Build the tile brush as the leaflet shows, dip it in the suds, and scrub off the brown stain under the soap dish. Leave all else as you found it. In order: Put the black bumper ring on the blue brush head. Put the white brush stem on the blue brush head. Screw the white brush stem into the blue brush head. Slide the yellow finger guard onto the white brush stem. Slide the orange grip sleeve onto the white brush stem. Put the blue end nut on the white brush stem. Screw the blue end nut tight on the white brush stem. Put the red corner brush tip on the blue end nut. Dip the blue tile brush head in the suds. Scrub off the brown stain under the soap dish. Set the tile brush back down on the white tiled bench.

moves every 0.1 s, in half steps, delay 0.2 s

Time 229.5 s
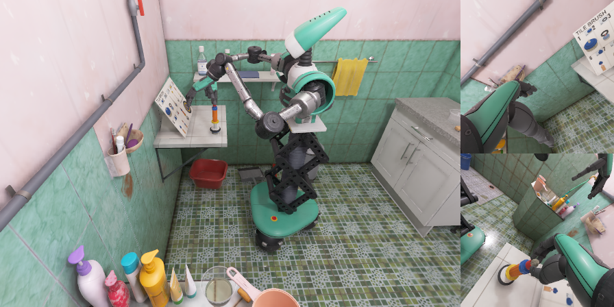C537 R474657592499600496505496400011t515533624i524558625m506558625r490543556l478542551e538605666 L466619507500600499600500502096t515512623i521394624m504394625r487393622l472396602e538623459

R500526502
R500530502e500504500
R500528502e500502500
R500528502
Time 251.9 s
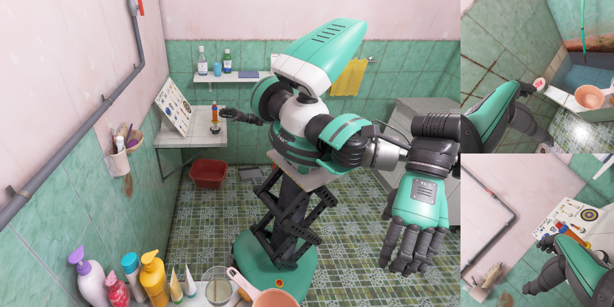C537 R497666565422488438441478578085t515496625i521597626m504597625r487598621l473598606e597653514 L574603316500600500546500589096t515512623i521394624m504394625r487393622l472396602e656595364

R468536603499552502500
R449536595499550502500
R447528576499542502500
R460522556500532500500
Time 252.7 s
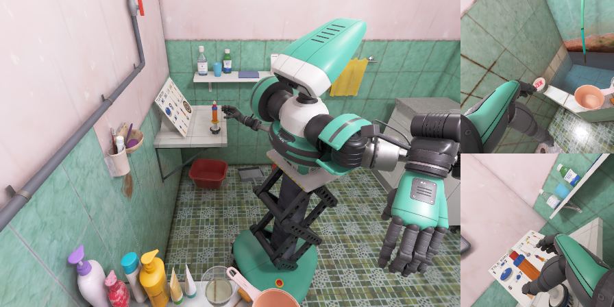C537 R488677594403488481484478596085t515496625i521597626m504597625r487598621l473598606e580669512 L574603316500600500546500589096t515512623i521394624m504394625r487393622l472396602e656595364

hold
hold
hold
hold
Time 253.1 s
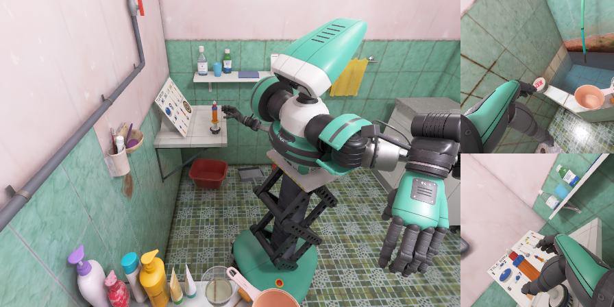C537 R488677594402488481484478596085t515496625i521597626m504597625r487598621l473598606e580669512 L574603316500600500546500589096t515512623i521394624m504394625r487393622l472396602e656595364

hold
hold
hold
R498500499
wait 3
R475500496
R449500494
R429498489
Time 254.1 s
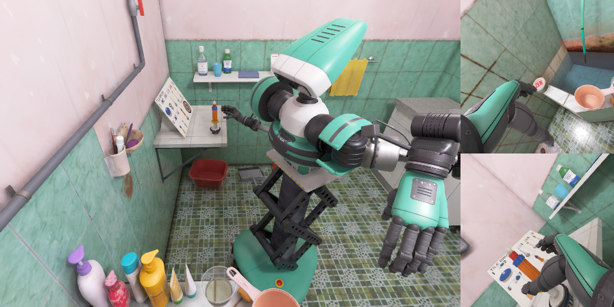C537 R488677594402488482484478596085t515496625i521597626m504597625r487598621l473598606e579669512 L574603316500600500546500589096t515512623i521394624m504394625r487393622l472396602e655595364

R427496489
R426494487
R428492488
R437492488
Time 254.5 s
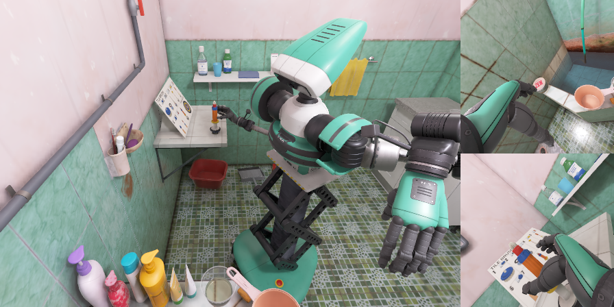C537 R474676592403488481484478596085t515496625i521597626m504597625r487598621l473598606e572673513 L574603316500600500546500589096t515512623i521394624m504394625r487393622l472396602e656595364

R446494491e476508508
R461496493e483504507
R473496495e488502505
R486498497
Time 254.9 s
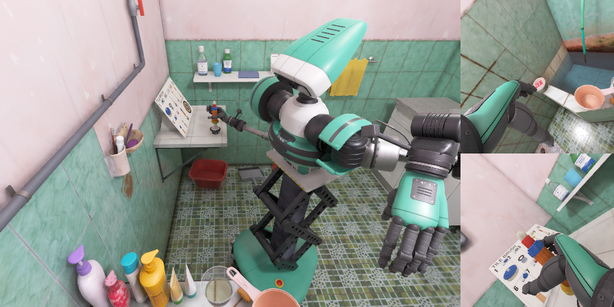C537 R462675589403488481484478596085t515496625i521597626m504597625r487598621l473598606e566675515 L574603316500600500546500589096t515512623i521394624m504394625r487393622l472396602e656595364

hold
hold
hold
hold
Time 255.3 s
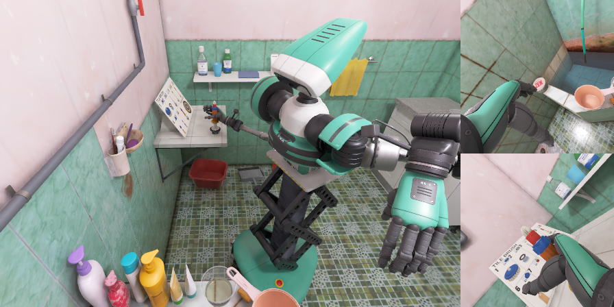C537 R459675589403488481484478596085t515496625i521597626m504597625r487598621l473598606e565675515 L574603316500600500546500589096t515512623i521394624m504394625r487393622l472396602e656595364

Rt500516500i500489501m500485500r500484500l498492503
Rt500517500i501481501m499485501r499481501l496485505
Ri502482501m499486501r497482500l497482505
Ri502481499m500482496r499482497l498482503
Ri501481497m501482495r501482496l500483501
Ri500481496m501482494r502483495l503483500
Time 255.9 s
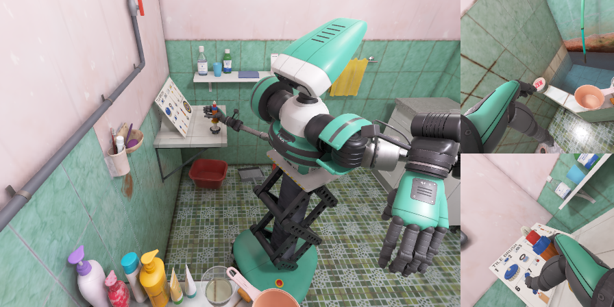C537 R459675589403488481484478596049t515513625i523576627m503578625r485575621l469579611e565675515 L574603316500600500546500589096t515512623i521394624m504394625r487393622l472396602e656595364

Ri498482495m501484493r502484493l505484498
Ri498483493m501484492r502484492l506485497
Ri498484492m500485491r502485491l506485496
Ri498484491m500486490r502487490l506486494
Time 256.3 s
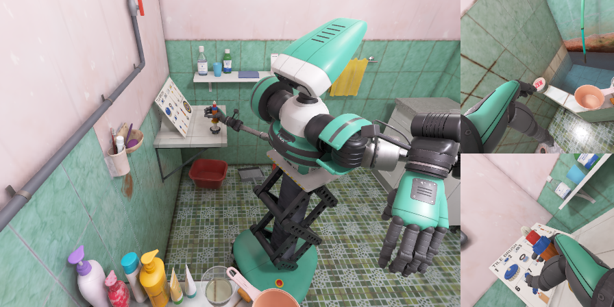C537 R459675589403488481484478596025t515514625i522551621m505555616r488553613l473558610e565675515 L574603316500600500546500589096t515512623i521394624m504394625r487393622l472396602e656595364

Ri498487491m501488489r502488489l505486493
Ri499492492m501489488r502489488l505487492
Ri499495494m500490487r501490488l505488491
Ri499497495m500491487r501491487l505491491
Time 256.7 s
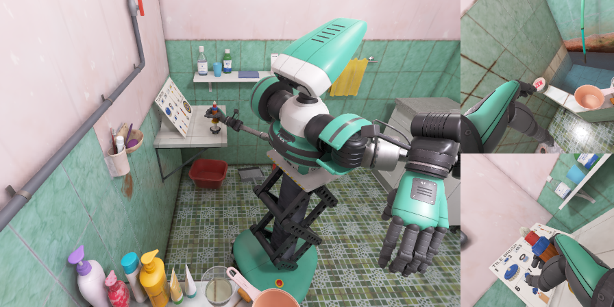C537 R459675589403488481484478596009t515514625i520535611m505540605r490538602l478542603e565675515 L574603316500600500546500589096t515512623i521394624m504394625r487393622l472396602e656595364

Rt500521500i500499496m500496490r501494489l501500498
Rt501530496i500499495m500495488r501494487l503496494
Rt504540487i500499495m500498490r500496489l503497494
Rt507541479i500497493m500499491r500498490l504496493
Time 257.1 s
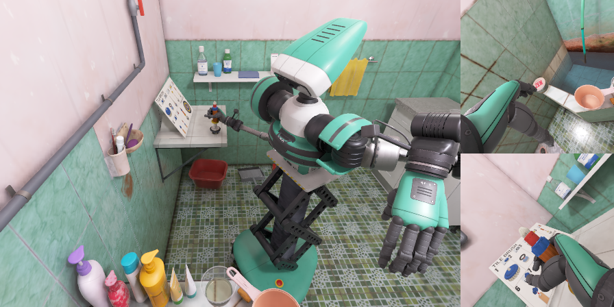C537 R459675589403488481484478596000t515527625i519533604m506530588r492527584l481533595e565675515 L574603316500600500546500589096t515512623i521394624m504394625r487393622l472396602e656595364

Rt507539479i499495492m500500492r500500493l503498494
Rt506536480i499494491m500499492r500501494l503499495
Rt506535479i499492489m500500492r500502495l502499495
Rt506534479i499491488m501500492r499502495l502500495
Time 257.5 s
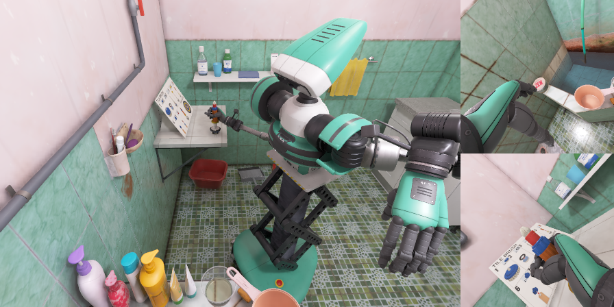C537 R459675589403488481484478596000t517540620i520537600m505531583r492526575l482528587e565675515 L574603316500600500546500589096t515512623i521394624m504394625r487393622l472396602e656595364

Rt507533479i499491488m501500492r499503495l502500495
Rt507532479i500491488m501501493r499503495l502500495
Rt507531479i500491488m500501493l502500495
Rt507531479m500501493r500503495l502500495
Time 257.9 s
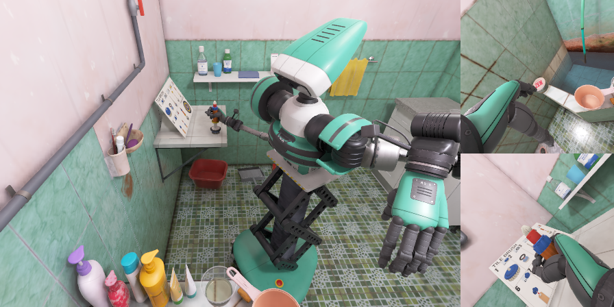C537 R459675589403488481484478596000t518548616i520542598m505533576r491528569l483527580e565675515 L574603316500600500546500589096t515512623i521394624m504394625r487393622l472396602e656595364

Rt507530478m500501493l502500494
R498492499t507530478i500490490m500501492l503500494
R497460496t506529478m501500490r499502496l503501494
R491430487500496500500t506529478m501499489l502501495
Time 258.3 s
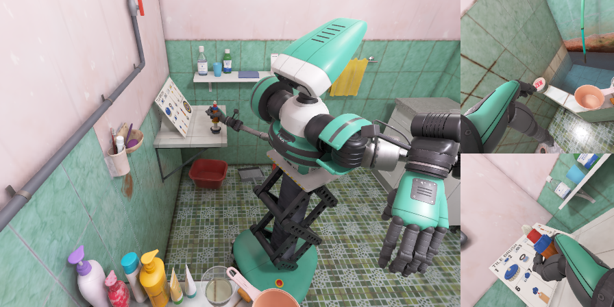C537 R459675589403488481484478596000t519552614i521544595m505535573r492529568l483527575e565675515 L574603316500600500546500589096t515512623i521394624m504394625r487393622l472396602e656595364

R474436451500484500500
R453464411500472500500e515492506
R441486387498466499500t506529478l501502496e502500496
R440496380498464499500l500502496e496504494
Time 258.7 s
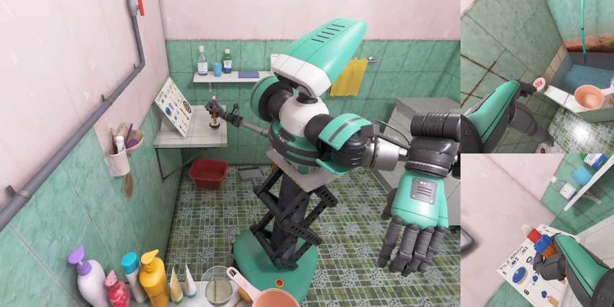C537 R454664579405488472475478594000t519554613i521545594m505535572r491529567l482527570e570673517 L574603316500600500546500589096t515512623i521394624m504394625r487393622l472396602e656595364

R447500376498464499500e496502498
R454500375498462499500t507529477
R459496373498462499500
R465496372499462497500
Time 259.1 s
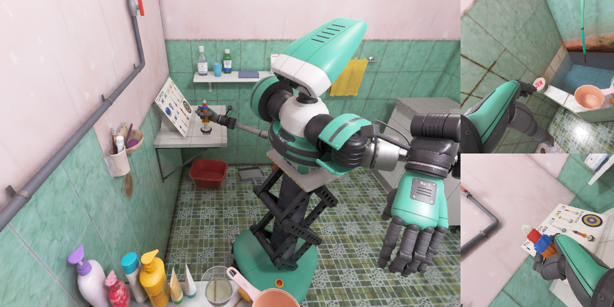C537 R444663553415486450453480586000t519554613i521545594m505535572r491529567l481529568e569674516 L574603316500600500546500589096t515512623i521394624m504394625r487393622l472396602e656595364

R470494370499460497500
R474492367499460497500e495492531
R478492367498460499500e489492535
R482490367498462499500e484492537
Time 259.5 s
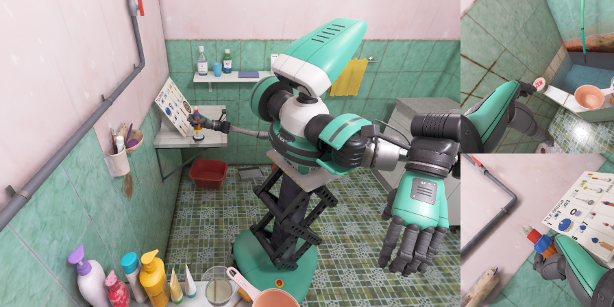C537 R438661526431486429432481570000t519554612i521545594m505535572r491529567l481529568e568673520 L574603316500600500546500589096t515512623i521394624m504394625r487393622l472396602e656595364

R490488367499460497500
R494486367499460497500
R497482366501462498500
R499480367499462497500
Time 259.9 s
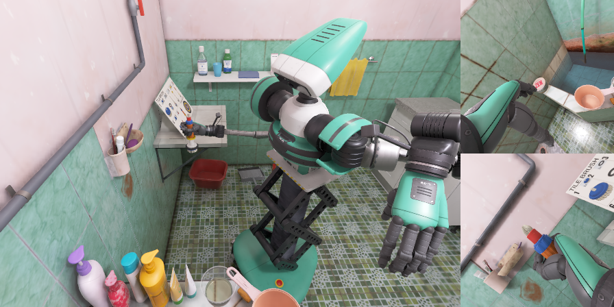C537 R437659502449485415417482553000t519554612i521545594m505535572r491529567l481529568e564672526 L574603316500600500546500589096t515512623i521394624m504394625r487393622l472396602e656595364

R503476367499462497500e448492545
R505476368500464496500e439490545
R508474367502466496500e428490540
R508470367501466498500e418490532
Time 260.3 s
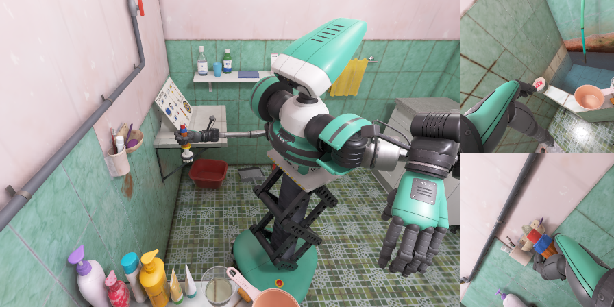C537 R438655475473484405406484529000t519554612i521545594m505535572r491529567l481529568e554671533 L574604316500600500546500589096t515512623i521394624m504394625r487393622l472396602e656595364

R509468368499468497500e408488527
R511466369500470496500
R511464369502474496500
R513462370501476498500
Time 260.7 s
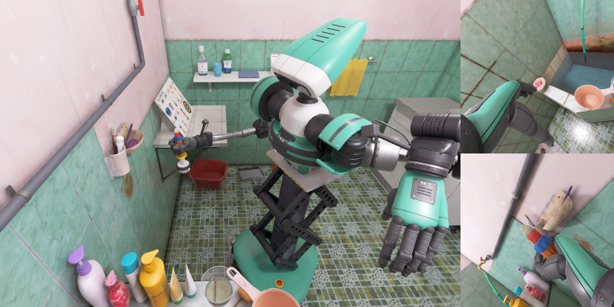C537 R442649447495483402401486507000t519554612i521545594m505535572r491529567l481529568e537670537 L574603316500600500546500589096t515512623i521394624m504394625r487393622l472396602e656595364

R515460370501478498500
R515460370502480496500
R516458373502484496500
R517460374502486496500
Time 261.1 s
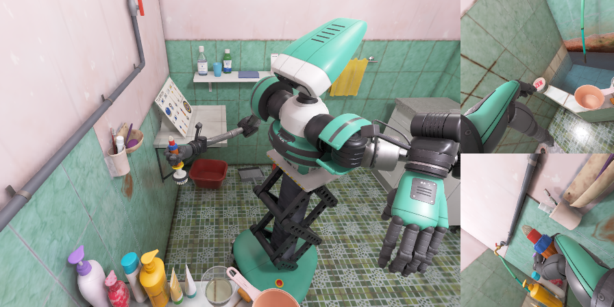C537 R446641420513482402401487489000t519554612i521545594m505535572r491529567l481529568e514666533 L574603316500600500546500589096t515512623i521394624m504394625r487393622l472396602e656595364

R522458374504488497500e391454442
R524458375504488497500e401454429
R528458375504490497500e414454418
R531456374501492498500e427456406
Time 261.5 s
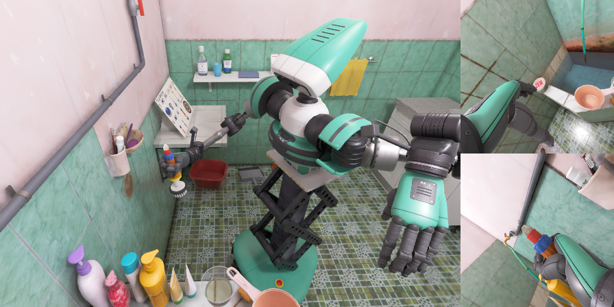C537 R452633395523482404403490479000t519554612i521545594m505535572r491529567l481529568e494659520 L574603316500600500546500589096t515512623i521394624m504394625r487393622l472396602e656595364

R537456375501494498500e439458399
R541456375504494497500e454460393
R545456377504494497500e466458391
R549456379
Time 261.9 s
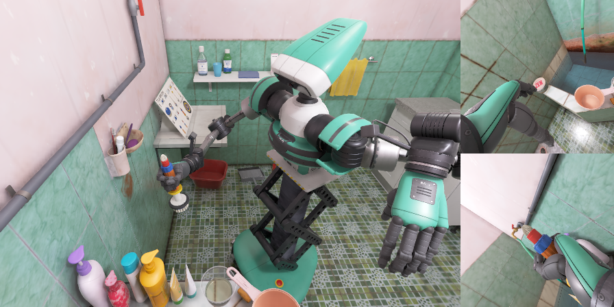C537 R460625370529482406404491472000t519554612i521545594m505535572r491529567l481529568e483653500 L574604316500600500546500589096t515512623i521394624m504394625r487393622l472396602e655595364

R554456382503498499500
R558456382504498497500e497452386
R559456389e504446392
R558460399501500498500e515450400
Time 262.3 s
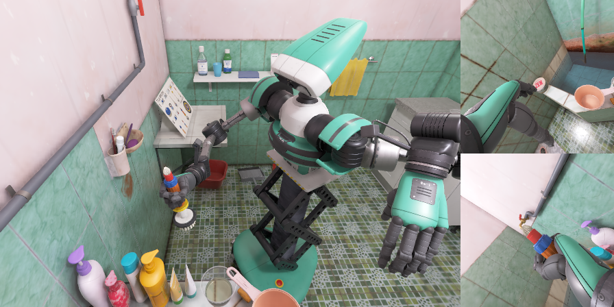C537 R471617345533483407405492468000t519554612i521545594m505535572r491529567l481529568e481645477 L574604316500600500546500589096t515512623i521394624m504394625r487393622l472396602e656595364

R548468419
R537476440503500499500
R519486467
hold
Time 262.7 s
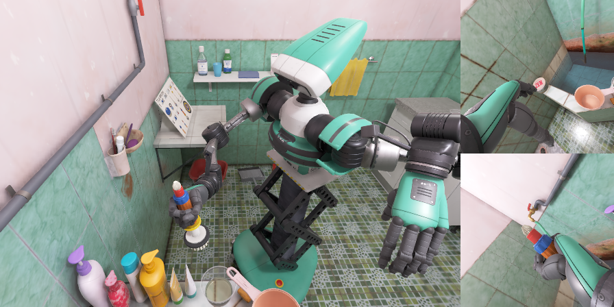C537 R482610327533483407406493467000t519554612i521545594m505535572r491529567l481529568e485638460 L574604315500600500546500589096t515512623i521394624m504394625r487393622l472396602e656595364

hold
hold
hold
hold
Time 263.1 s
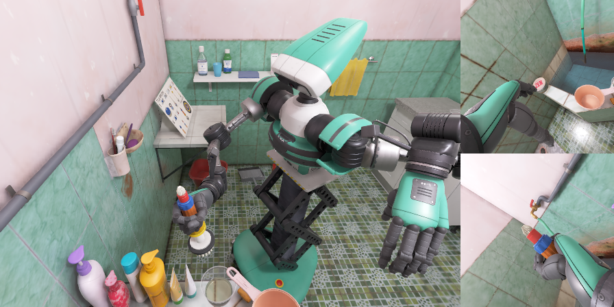C537 R484609324533483407406494467000t519554612i521545594m505535572r491529567l481529568e485637459 L574603316500600500546500589096t515512623i521394624m504394625r487393622l472396602e656595364

R500502500 L500504500
R498514499e499518497 L500514500e499506506
R498530499e497538496 L497528501e499516511
R498546499e495554497 L497542501e495530513
R498552499501500498500e495558497 L496552500501500498500e497536514
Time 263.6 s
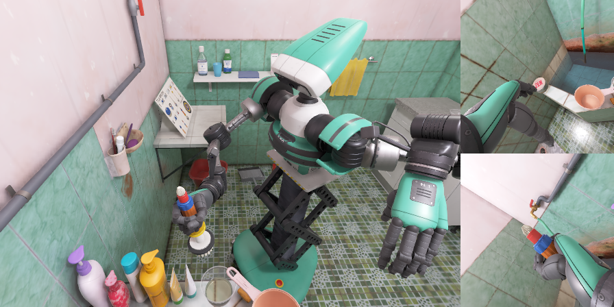C537 R484612324533484407406494468000t519554612i521545594m505535572r491529567l481529568e485641459 L574607316500600500546500589096t515512623i521394624m504394625r487393622l472396602e656596366

R498554499e495558497 L498552499e497540514
R500548500e492554498 L500546500e496540512
R500540500e488548496 L502540501e496542512
R500542500e488550496 L499544502e495544511
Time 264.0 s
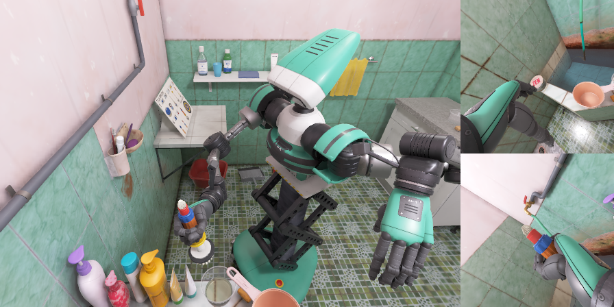C537 R483622324533484407406495468000t519554612i521545594m505535572r491529567l481529568e484653458 L573616315501600501546499589096t515512623i521394624m504394625r487393622l472396602e655604368

R500544500e488552496 L500544500e495546511
R500542500e488552496 L500542500e493546510
R500540500e487550495 L500540500e493546510
R500540500e487552495 L501542503e493548510
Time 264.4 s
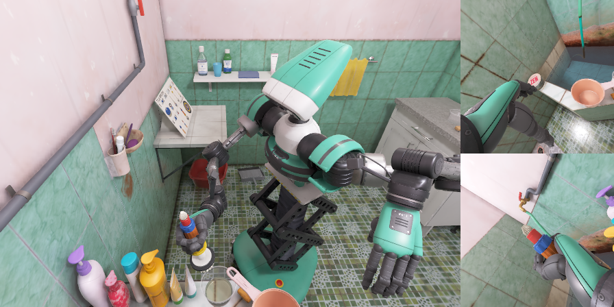C537 R483631324533484407406495468000t519554612i521545594m505535572r491529567l481529568e482663457 L573625315501600501546499589096t515512623i521394624m504394625r487393622l472396602e654613371

R502540501e487554495 L502542501e492550512
R504534502e485552494 L504536502e492550512
R504524502499500502500e483546494 L504526502e489546508
R504506502e489528495 L504512502499500502500
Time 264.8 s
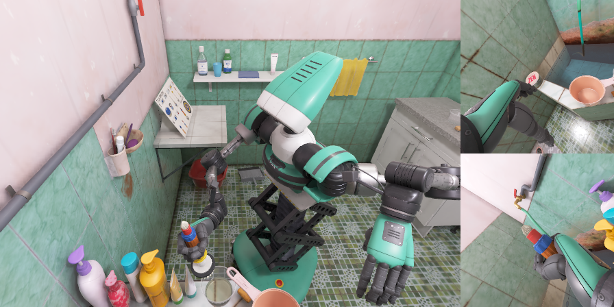C537 R483640324533484407406495468000t519554612i521545594m505535572r491529567l481529568e480675457 L573634315501600501546499589096t515512623i521394624m504394625r487393622l472396602e652623373

Re496508498
hold
L503500504
hold
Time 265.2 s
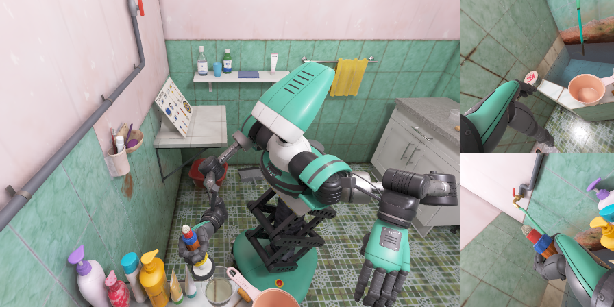C537 R483641324533483407406494468000t519554612i521545594m505535572r491529567l481529568e478678456 L574636315500600500546500589096t515512623i521394624m504394625r487393622l472396602e651627374

hold
hold
hold
hold
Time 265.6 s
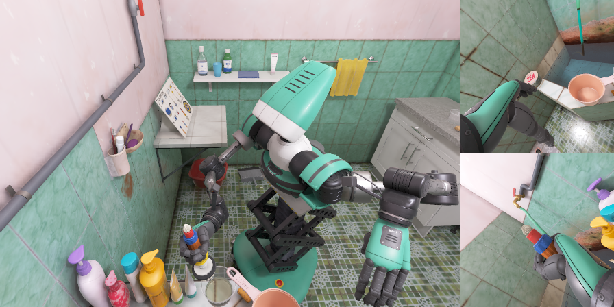C537 R484641324533483407406494468000t519554612i521545594m505535572r491529567l481529568e478678456 L574636316500600501546500589096t515512623i521394624m504394625r487393622l472396602e651627374

R510524507
R519550512503498499500
R520570510
R517572506 L500500500
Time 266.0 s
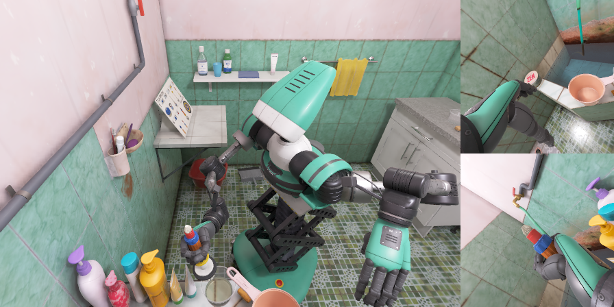C537 R486648326534484407406494467000t519554612i521545594m505535572r491529567l481529568e480681457 L574636316500600501546500589096t515512623i521394624m504394625r487393622l472396602e651627374

R514576503
R515574501
R513574500
R513576500
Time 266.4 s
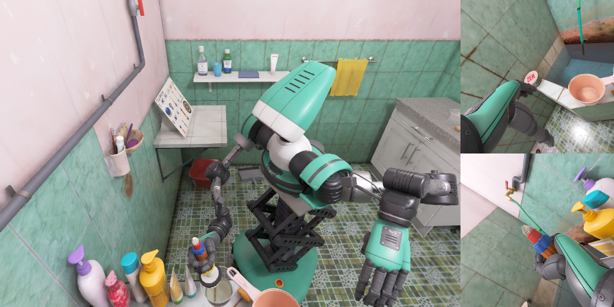C537 R488661326534484407406494467000t519554612i521545594m505535572r491529567l481529568e486691460 L574636316500600501546500589096t515512623i521394624m504394625r487393622l472396602e651627374

R513572502e525528508
R513566502e516518508
R510554503e515514506
R509544500e512510504
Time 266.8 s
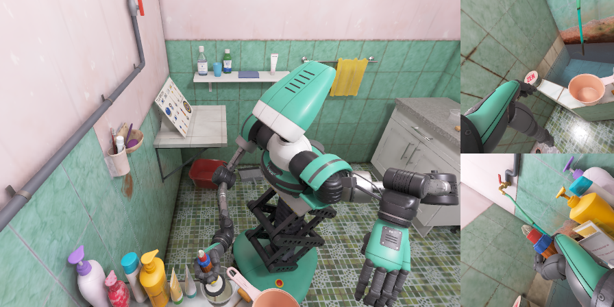C537 R491675326534483407406494467000t519554612i521545594m505535572r491529567l481529568e492697462 L574636316500600501546500589096t515512623i521394624m504394625r487393622l472396602e651627374

R506530501e500502500
R504522500e495498502
R502512501503500499500
hold
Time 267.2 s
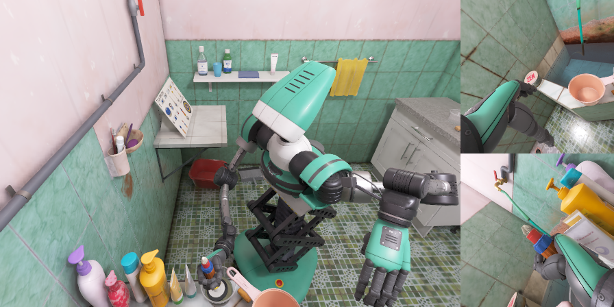C537 R492682326534483407406494467000t519554612i521545594m505535572r491529567l481529568e493699462 L574636316500600501546500589096t515512623i521394624m504394625r487393622l472396602e651627374

hold
hold
R498502499500500500500
R497498501
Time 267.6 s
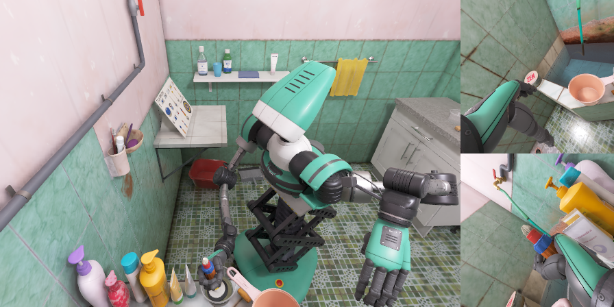C537 R492682326534484407406495467000t519554612i521545594m505535572r491529567l481529568e493698462 L574636316500600501546500589096t515512623i521394624m504394625r487393622l472396602e651627374

R493472501
R488440501
R485414499
R485412499
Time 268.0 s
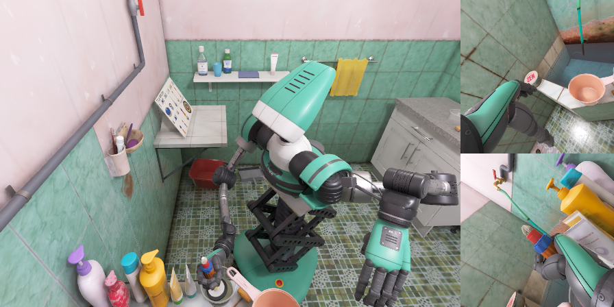C537 R491675326534484407406495467000t519554612i521545594m505535572r491529567l481529568e490696462 L574636316500600501546500589096t515512623i521394624m504394625r487393622l472396602e651627374

R485410499
R485410499498500499500
R485410499
R485414499
